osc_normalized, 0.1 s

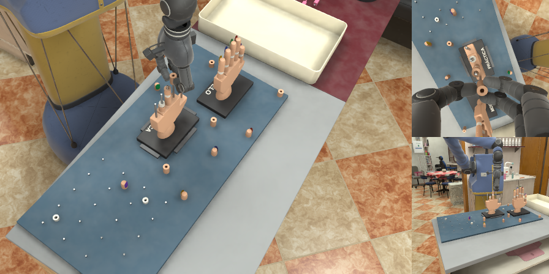R 660 -2 227, -3 -3 -100, -99 15 3, 5, tips 0 -16 158, 15 14 160, -15 9 159. Camera 1225 -415 1101, -37 36 -85, 63 78 6

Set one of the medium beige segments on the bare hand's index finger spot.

[-0.002, 0.005, -0.043, 0.000, 0.000, 0.000, 1.00, 0.000, 0.000, 0.000, 0.000, 0.000, 0.000, 0.000, 0.000, 0.000]
